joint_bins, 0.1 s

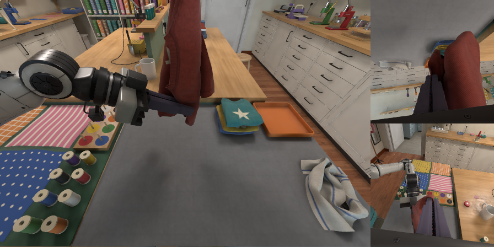R joints 135 28 -100 61 -20 82 -44, 470 -23 1309, 1 80 -60, 100 -1 0, 3. L joints 72 51 -60 126 91 -49 -3, 426 -6 1026, 26 -83 -49, 96 28 3, 3. Torso joints 286. Base. Head 0 46. Camera 151 0 1257, 70 0 -72, 0 -100 0

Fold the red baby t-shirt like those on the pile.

131 130 127 130 126 130 131 0 133 127 129 123 135 118 121 0 128 128 128 128 128 128
